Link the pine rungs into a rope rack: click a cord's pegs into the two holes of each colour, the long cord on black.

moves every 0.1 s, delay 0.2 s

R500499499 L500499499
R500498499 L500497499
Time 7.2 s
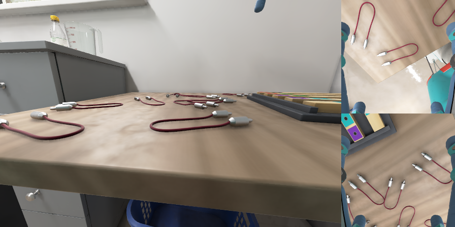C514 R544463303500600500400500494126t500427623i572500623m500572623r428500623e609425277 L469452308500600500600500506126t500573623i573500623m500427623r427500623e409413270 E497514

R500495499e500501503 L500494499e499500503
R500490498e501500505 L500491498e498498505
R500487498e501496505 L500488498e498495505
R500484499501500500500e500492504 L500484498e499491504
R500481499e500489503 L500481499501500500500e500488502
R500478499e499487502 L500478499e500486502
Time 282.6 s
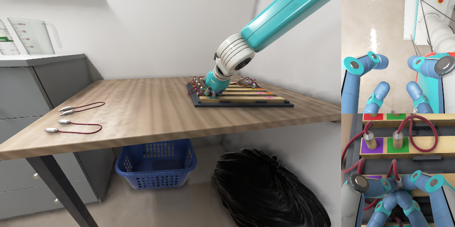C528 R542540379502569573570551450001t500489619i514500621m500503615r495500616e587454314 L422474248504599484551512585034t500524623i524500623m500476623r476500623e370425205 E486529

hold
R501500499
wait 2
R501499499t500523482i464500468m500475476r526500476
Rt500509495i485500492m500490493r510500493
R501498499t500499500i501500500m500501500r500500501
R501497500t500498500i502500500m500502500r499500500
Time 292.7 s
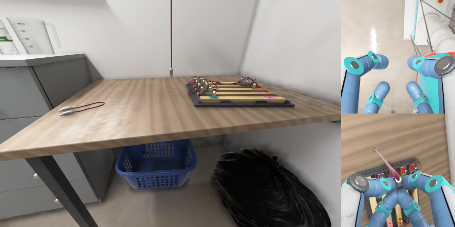C528 R508461360487585550579479557001t500489619i513500621m500504616r495500616e574450315 L422474248505599483551512585034t500524623i524500623m500476623r476500623e370425204 E486529

R554499519500512504500
R553498520501511504500t501526479i459501451
R554498520501511503500
R554499519501511504500t501526479i459501450e531502487
R553499519501511504500
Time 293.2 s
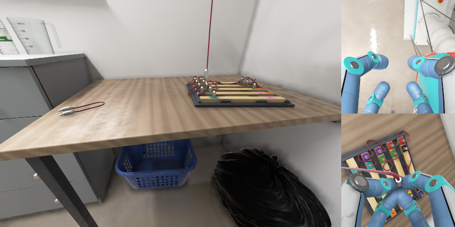C528 R538461371491584553591485538001t500489619i513500621m500504616r495500616e594453311 L422474248505599483551512585034t500524623i524500623m500476623r476500623e370425204 E486529

R554498519501511504500
R554498519502511504500
R554498519502511504500
R554499519502511505500
R555498519502511505500t501526479i459501450
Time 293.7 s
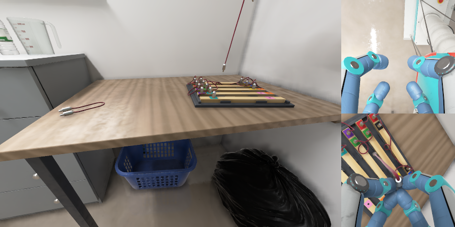C528 R568461382496582556598492518002t500489619i513500621m500504616r495500616e608455305 L422475248504599483551512585034t500524623i524500623m500476623r476500623e370425204 E486529

R555499519502511505500t501526479i459501450
R553498520502511504500t501526479i459501450
R553499520504512500500t501526479i459501450
R551499518506513497500t501526480i459501450
R549499517507513495500t501526480i459501450
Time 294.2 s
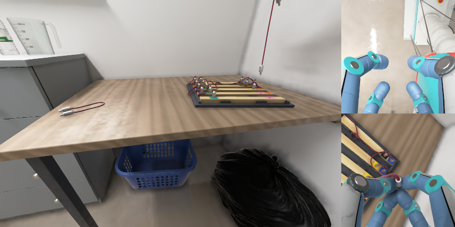C528 R601461394503580560600500495002t500489619i513500621m500504616r495500616e613456302 L422475248504599483551512585034t500524623i524500623m500476623r476500623e369425204 E486529

R545499516508512494500t501526479i459501449
R538500514508511494500t501526479i459501449
R534503512507510495500t501526480i459501449
R530515510507510499500t501526480i459501449
R525528508507510504500t501526480i459502449
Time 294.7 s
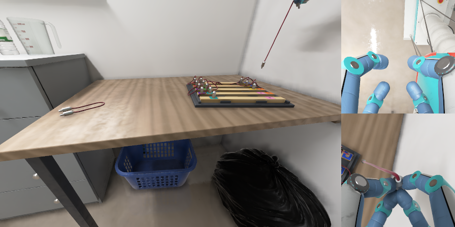C528 R625462403524570567596493473001t500489619i513500621m500504616r495500616e613457302 L422475248504599483551512585034t500524623i524500623m500476623r476500623e370425204 E486529

R521538507507510507500t501526480i459502449e512518494
R516544504506511507500t501526480i459502449
R510545499502511506500t501526480i459502449
R506540495498511504500t501525480i459502449
R502523496498507502500t501525480i459502449
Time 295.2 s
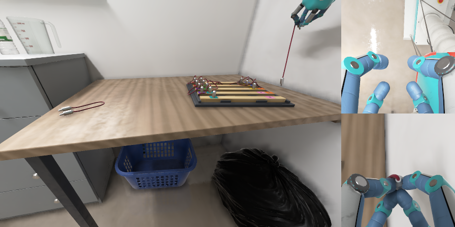C528 R635483406532566568588505454001t500489620i513500621m500504616r495500616e618466300 L422474248505599483551512585034t500524623i524500623m500476623r476500623e370425204 E486529

R500507498t501525480i459502449
Rt501525480i459502449
Rt501525480i459502448
Rt501525480i459502448
Rt501525480i459502448
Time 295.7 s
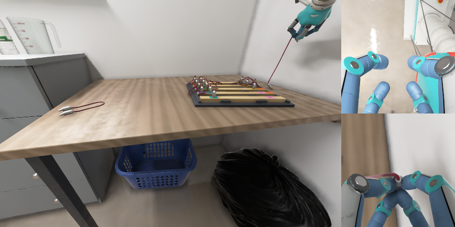C528 R636489405535568565585506448001t500489620i513500621m500504616r495500616e618469300 L422474248504599483551512585034t500524623i524500623m500476623r476500623e370425204 E486529

Rt501525480i459502448
R501503488496504499500t501525480i459502448
R503510471490510499500t501525480i459502448
R506513458484515497500t501525480i459502448
R507511452480518494500t501525480i459502448
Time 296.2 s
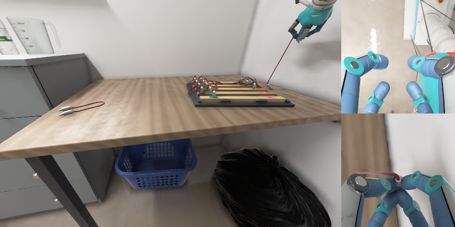C528 R636491401538570560583503444002t500489620i513500621m500504616r495500616e619469299 L422474248504599483551512585034t500524623i524500623m500476623r476500623e370425204 E486529

R506509450480518493500t501525480i459502448
R505509449484517493500t501525480i459502448e509496490
R505511450489515494500t501525480i459502448e514496486
R502513453494514495500t501525480i459502448e517497480
R492517467501510498500t501525481i459502448
